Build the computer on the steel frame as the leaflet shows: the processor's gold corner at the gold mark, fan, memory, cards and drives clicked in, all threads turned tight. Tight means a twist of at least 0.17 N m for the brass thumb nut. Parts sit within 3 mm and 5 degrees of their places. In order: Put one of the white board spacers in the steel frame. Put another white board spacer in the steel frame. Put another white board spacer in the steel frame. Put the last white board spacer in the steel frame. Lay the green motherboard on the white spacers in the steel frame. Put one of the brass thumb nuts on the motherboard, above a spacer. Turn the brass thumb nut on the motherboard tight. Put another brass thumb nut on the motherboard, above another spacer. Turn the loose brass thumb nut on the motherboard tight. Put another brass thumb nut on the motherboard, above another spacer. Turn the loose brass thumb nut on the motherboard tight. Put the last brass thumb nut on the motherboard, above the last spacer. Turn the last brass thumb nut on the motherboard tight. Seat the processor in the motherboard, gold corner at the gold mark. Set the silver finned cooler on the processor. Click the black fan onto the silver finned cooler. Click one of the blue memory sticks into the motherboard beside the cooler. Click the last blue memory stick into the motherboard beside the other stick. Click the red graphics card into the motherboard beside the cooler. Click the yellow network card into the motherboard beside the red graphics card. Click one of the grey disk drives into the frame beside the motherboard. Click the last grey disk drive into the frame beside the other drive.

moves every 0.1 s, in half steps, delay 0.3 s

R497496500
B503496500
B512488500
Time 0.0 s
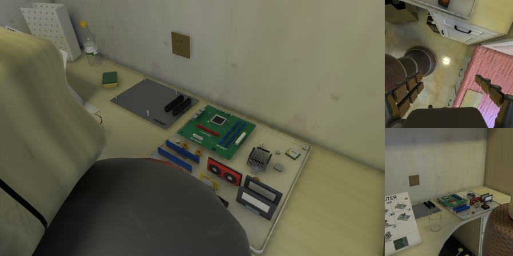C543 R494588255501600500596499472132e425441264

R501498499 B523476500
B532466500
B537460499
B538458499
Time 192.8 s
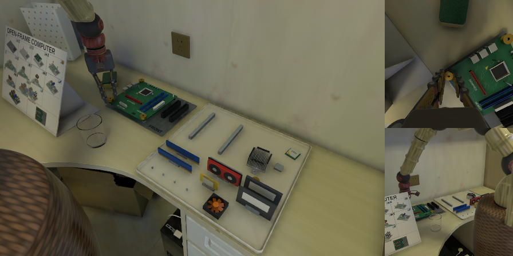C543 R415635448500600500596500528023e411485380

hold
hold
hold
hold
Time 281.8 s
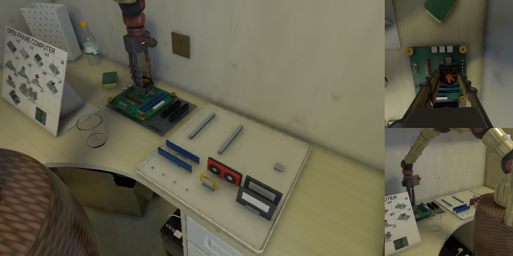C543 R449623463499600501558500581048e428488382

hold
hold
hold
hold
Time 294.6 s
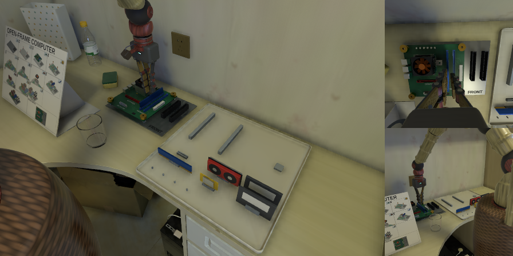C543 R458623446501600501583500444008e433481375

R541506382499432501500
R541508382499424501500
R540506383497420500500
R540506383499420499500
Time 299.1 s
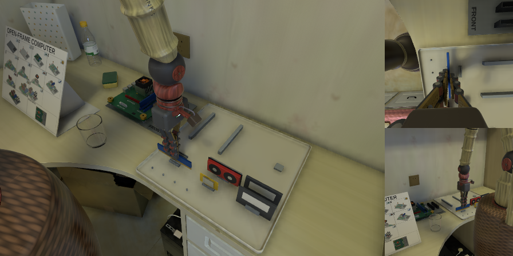C543 R484629373500600501562499578005e454464340

R463490623500576500500
R462490624501584499500
R459488621503588500500
R460488620503588500500
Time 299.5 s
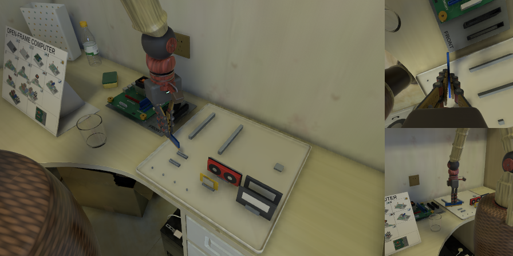C543 R478624395500600499589500545005e447465350

R463490620503584500500
R463490617503578500500
R465490607503566500500
R472494594503552500500
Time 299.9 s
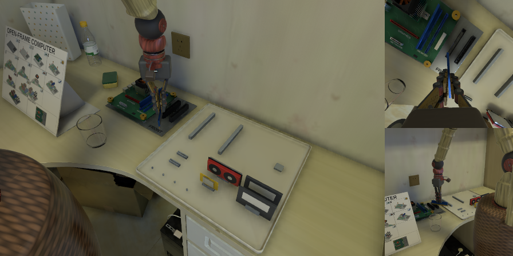C543 R469622420500600499599500484005e440471362

R477506573503538500500
R483518553503528500500
R493526528501516501500
R499526511501508501500
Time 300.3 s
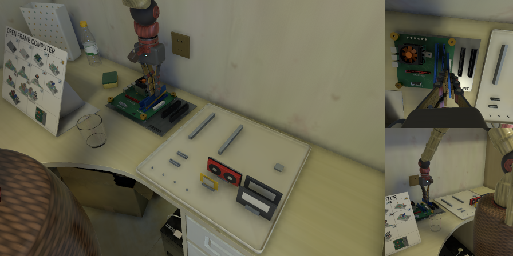C543 R463622441500600500585500448005e436478371

R500516500
R500504497501500499500
hold
hold
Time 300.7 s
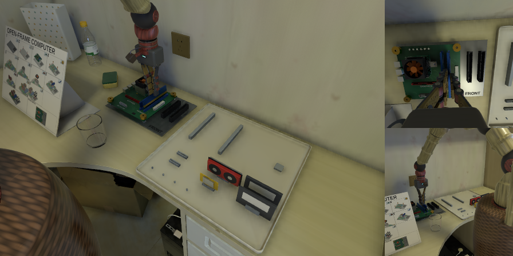C543 R462627445500600500581500441005e436483375

hold
hold
R502496496
R503496494
hold
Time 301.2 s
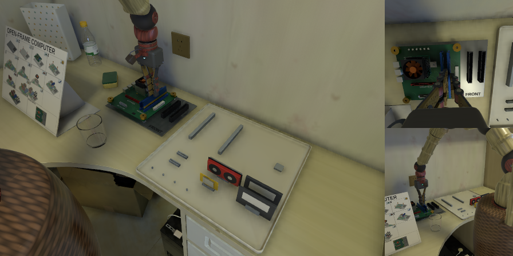C543 R462628445500600500581500441005e436483375

hold
hold
hold
hold
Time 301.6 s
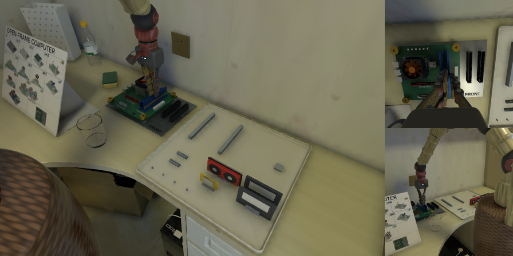C543 R462628444500600500581500441005e436483375

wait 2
R501498499
R501500499
R500500497
R500502497
R500504497
R500508497
R500510497
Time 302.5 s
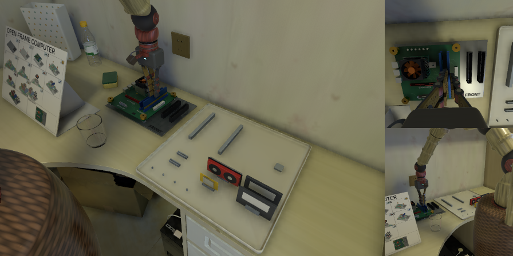C543 R462628444500600500581500441005e436484375

R500512497
R500516497
R499520496
R500522494
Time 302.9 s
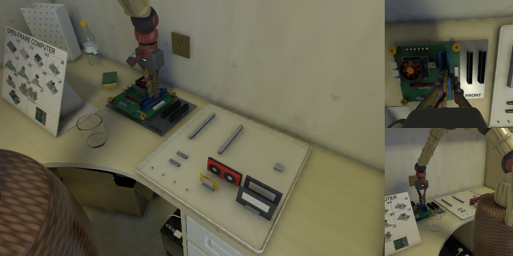C543 R462630444500600501581500441005e436485375

R499526493
R498530491
R499532490
hold
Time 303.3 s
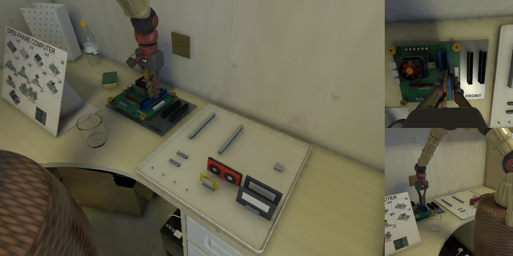C543 R462630444501600501581500441005e437485376

hold
R499516493
R499508496
R500498497
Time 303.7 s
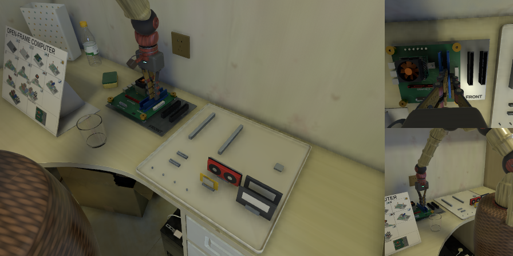C543 R462631444500600501581500441005e437486376

R501492499
R501490499
hold
hold
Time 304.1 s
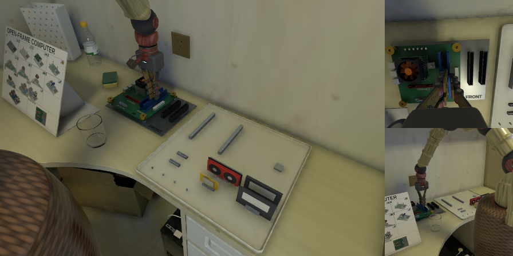C543 R462631444501600501581500441005e437486376

R501494499500500500510
R500496497500500500503
hold
hold
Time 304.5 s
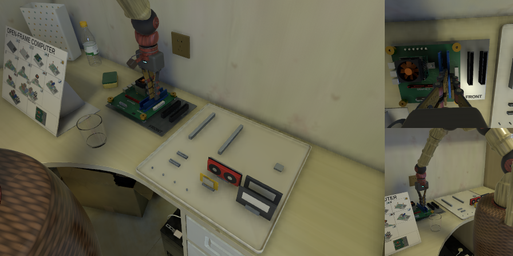C543 R462631444501600501581500441005e437485376

hold
hold
hold
hold
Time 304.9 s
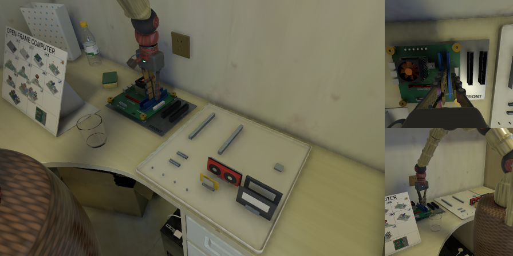C543 R462631444501600501581500441010e437485376

hold
R500478497
R502456496
R509434486500506500500
R520432466500514500522
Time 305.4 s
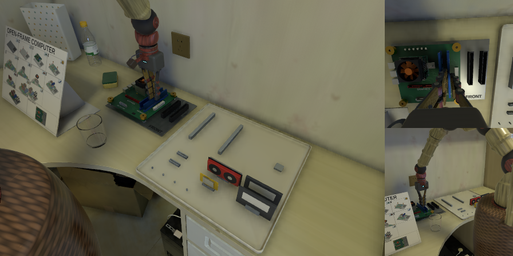C543 R462630444500600500581500441008e436485375

R541452438500524500500
R558476412500534500500
R567494398499544501500
R570494396499550501500
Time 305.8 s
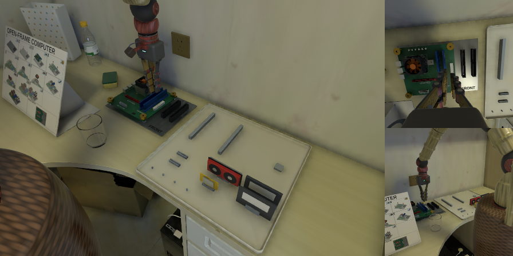C543 R466618438501600501575500434008e437474368

R570496396499554501500
R567494396499556499500
R566494397499558499500
R566494397499560499500
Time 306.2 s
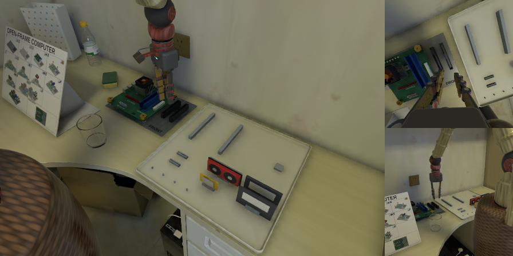C543 R479617419500600501552501415030e444469360

R566496397497560500500
R567494398497560500500
R566496397497560500500
R567494398499558499500
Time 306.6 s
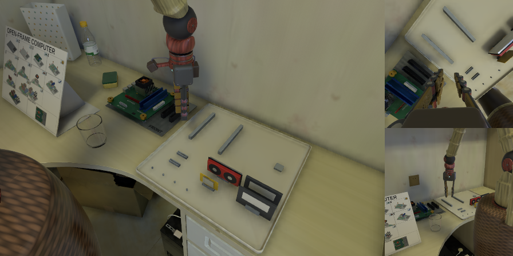C543 R493617398500600501512501401030e452465349

R563494400499552499500
R560494405499544499500
R555494415499536499500
R549498426499530499500
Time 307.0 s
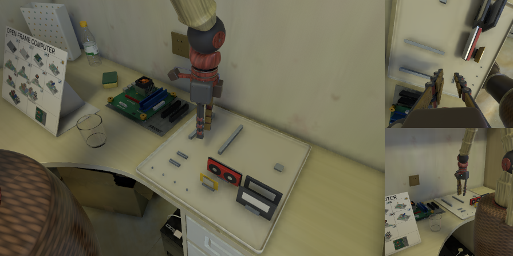C543 R508617377500600501470501405030e460463337

R538508444499522499500
R527518459499516499500
R514524477
R505524490499504499500
